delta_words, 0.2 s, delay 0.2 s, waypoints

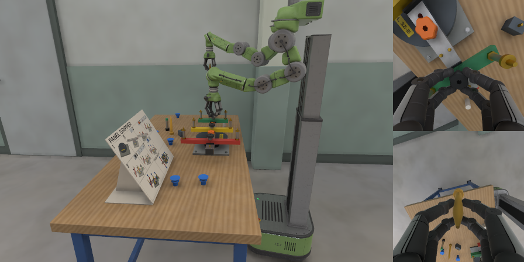R 105 203 2104, 0 100 0, 95 0 -32, 11, tips 19 -13 147, 18 13 147, -18 7 145, -18 -6 144. L 100 427 1520, 0 100 0, -76 0 65, 14, tips 21 14 145, 18 -16 145, -18 -11 145, -18 11 145. Base. Camera 572, -1 33 94, 100 2 0

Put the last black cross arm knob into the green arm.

R left 1 near 1 tipaway 0 close 11t500509496i501487495m500495498r500506498 L left 3 near 3 cw 31 close 14t496487494i507523489m507510496r507490496 B500500500
